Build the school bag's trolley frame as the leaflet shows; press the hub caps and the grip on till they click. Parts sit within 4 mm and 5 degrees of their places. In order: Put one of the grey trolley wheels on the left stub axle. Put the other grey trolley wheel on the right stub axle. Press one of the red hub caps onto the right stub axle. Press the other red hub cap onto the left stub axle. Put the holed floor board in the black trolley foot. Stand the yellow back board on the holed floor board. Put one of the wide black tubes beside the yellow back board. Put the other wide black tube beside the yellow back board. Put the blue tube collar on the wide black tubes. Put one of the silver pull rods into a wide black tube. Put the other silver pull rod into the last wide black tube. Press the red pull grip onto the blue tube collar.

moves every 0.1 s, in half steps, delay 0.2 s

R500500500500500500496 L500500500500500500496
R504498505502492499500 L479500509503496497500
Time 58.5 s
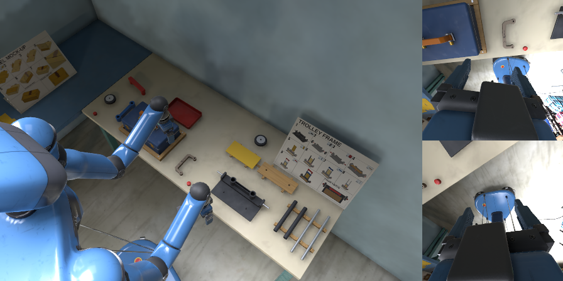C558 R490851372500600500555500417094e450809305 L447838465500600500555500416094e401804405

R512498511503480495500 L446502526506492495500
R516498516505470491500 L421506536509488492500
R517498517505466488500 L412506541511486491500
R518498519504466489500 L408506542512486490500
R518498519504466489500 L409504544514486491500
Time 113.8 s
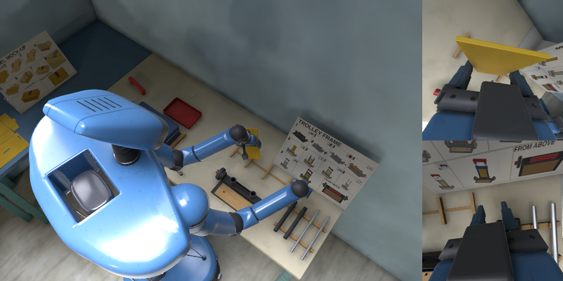C558 R612881412530587539579500438038e521844357 L551864464534590528593473474084e459842433

L508480495530520502500
L508480495528520503500
L507480496528520503500
L508482495530522502500
L508484495528520503500
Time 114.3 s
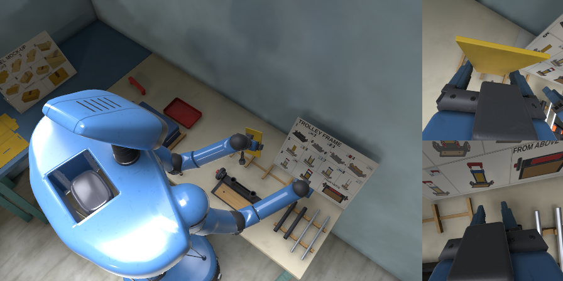C558 R614884414532587539577500437038e523843358 L553859463539580545586487450084e458843428

L508484495525518502500
L505488497514510500500
L501496497504502499500
hold
hold
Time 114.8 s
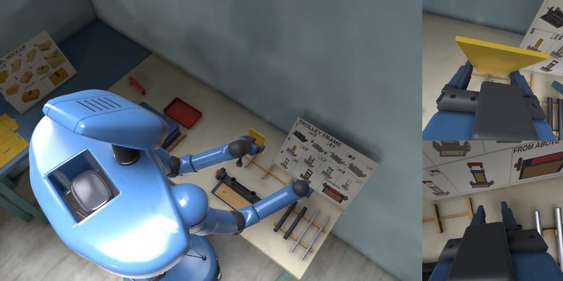C558 R614884414532587539577500437038e523843358 L555855462545571555578500437084e456844425

hold
B495497500
B486491500
L498496497 B476485500
B469481500
B462477499
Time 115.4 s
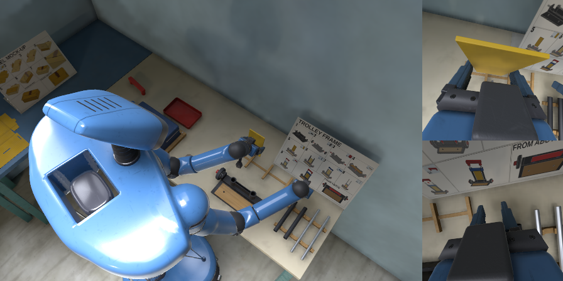C558 R613885412531587538577500437038e522843355 L555856460544571554578500437084e455844422

B458474499
B457473500
B458474500
B461476499
B466479499
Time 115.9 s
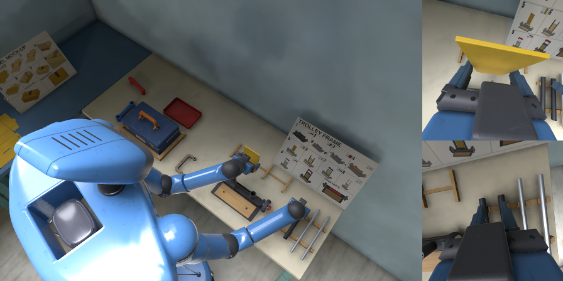C558 R605884388532587539577500437038e514843332 L546855435544571555578500437084e447844399

B473483500
B482489500
R501502504 B491495500
hold
hold
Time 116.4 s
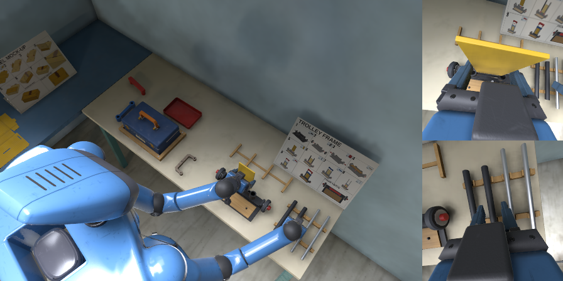C558 R598884368532586539577500436038e508843313 L540854415545571555578500437084e440844380

hold
hold
hold
R497496499 L496516498
R498498504500498500500 L496534501
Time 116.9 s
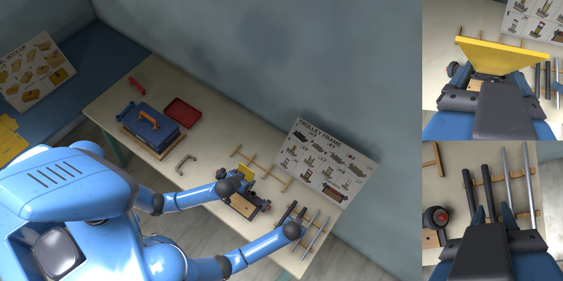C558 R598884369532587538577500436038e507843313 L540855416544571555578500437084e440844380

R499500506 L497536502
L498526501
hold
R499498498 L499502498
hold
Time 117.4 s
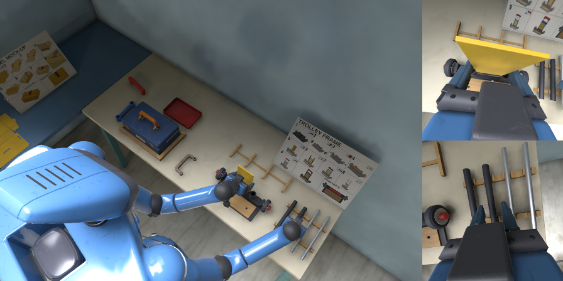C558 R598884369531587539578500437038e508843313 L539862416544571555578500437084e437846380

hold
hold
hold
hold
L502504503
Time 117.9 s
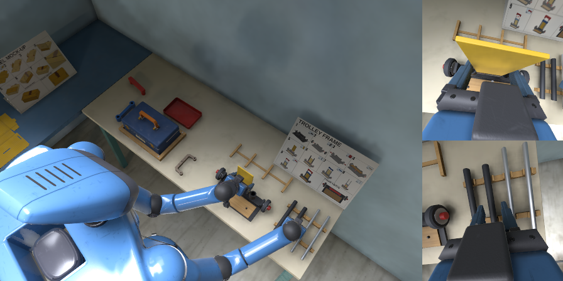C558 R598884369531587539578500437038e508843313 L539862416544571555578500437084e437846379

L503508505
L502512503
L501514502
L500516500502500499500
L500514500
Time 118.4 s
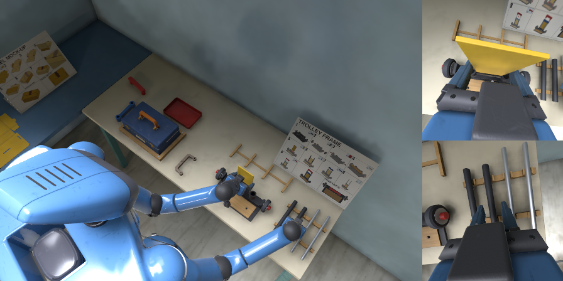C558 R598884369531587539578500437038e507843313 L540864417544571555578500437084e437846380

L500508500
hold
hold
hold
hold
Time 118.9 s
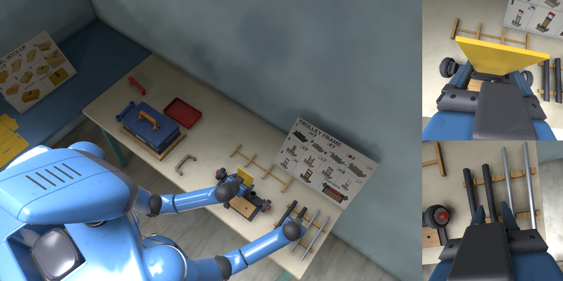C558 R598884369531587539578500437038e507843313 L540867417545571555578500437084e436846380

hold
L501498502
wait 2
L499508503
L499520503
L501524502
L501522502
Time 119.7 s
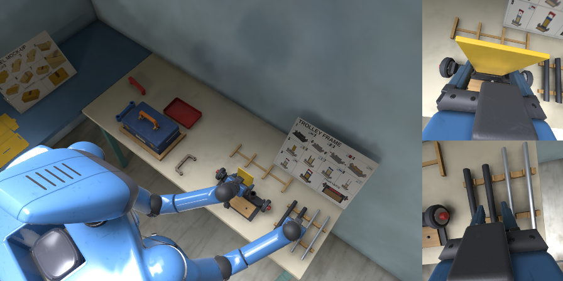C558 R598884369531587539578500437038e507843313 L540868417544571555578500437084e436846380

L501518502
L501512502500500500510
L501508502500500500509
hold
hold
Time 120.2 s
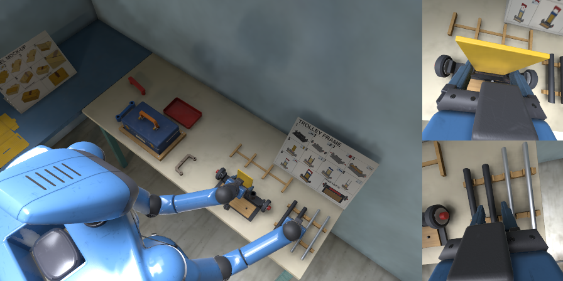C558 R598884369531587539578500437038e507843313 L540873417544571555578500437084e436847380

hold
hold
hold
hold
hold
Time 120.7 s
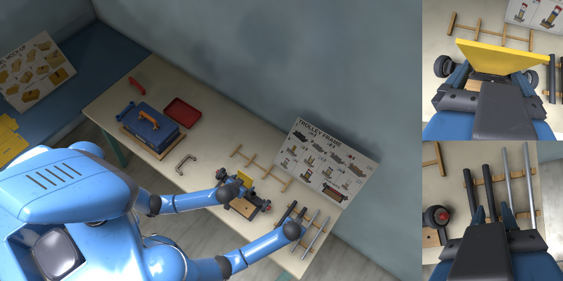C558 R598884369531587539578500437038e508843313 L540873417544571555578500437093e436847380

hold
L497500499
hold
hold
hold
R503524508 L487480484
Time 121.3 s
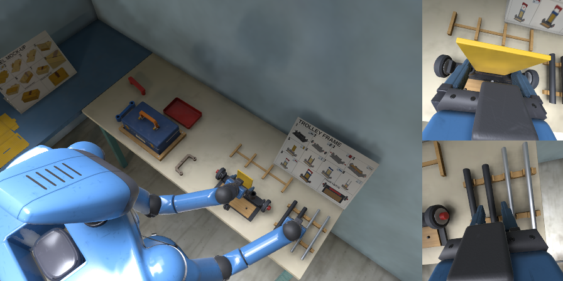C558 R598884369531587539578500437038e507843313 L540874417545571555578500437093e435847380

R504550517 L473462470
R505552518502500499500 L452462471
R506540513 L437470481
R503526508 L421484497
R501514504500502500462 L413498509
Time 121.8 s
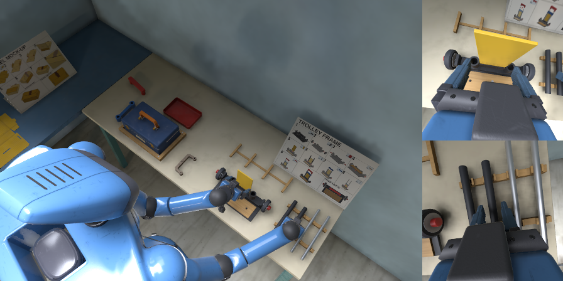C558 R599893372531586539578500437038e508842314 L532867411545571555577500437093e431849378

R499506503 L416504514
R501502502 L425502513
L455502508
hold
L500500500
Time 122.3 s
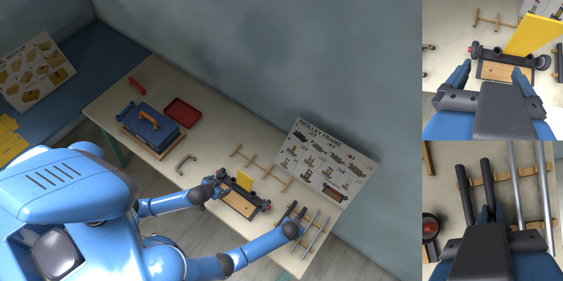C558 R599896373532586539577500436019e509841315 L511866413545571555577500437093e412854378

hold
hold
L498500501
hold
hold
hold
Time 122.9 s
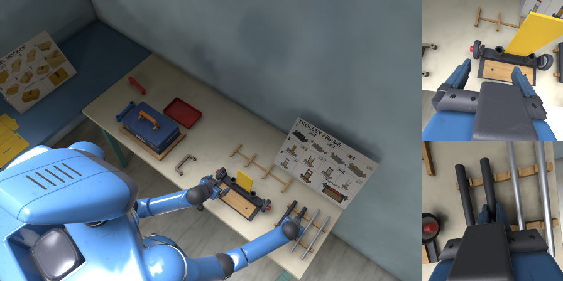C558 R599897373532586539577500436019e509841315 L510866413545571555578500437093e410854378

R497470499
R496440501499502503500
R486424504500510512500
R476424511502518521500
R471436514501520528500
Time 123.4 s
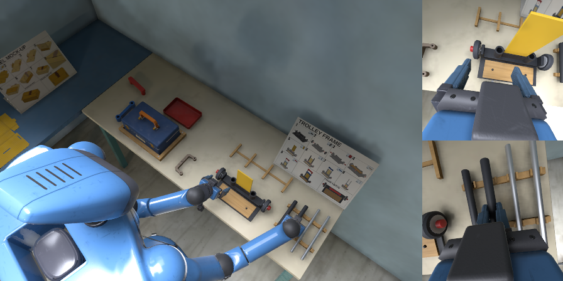C558 R599888373531587538576502435019e509842315 L510866413544571555578500437093e410854378

R470450517501522531500
R470462520501524531500
R470466520501524531500
R469470518502524532500
R469472518503524529500
